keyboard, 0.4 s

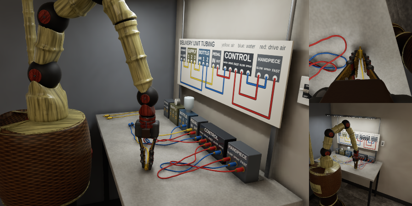R -22 491 897, 0 100 0, -100 0 9, 13. Base. Camera 516, 0 26 97, 100 -2 0

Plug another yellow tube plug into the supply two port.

> d1 r69 w13 q6 x13
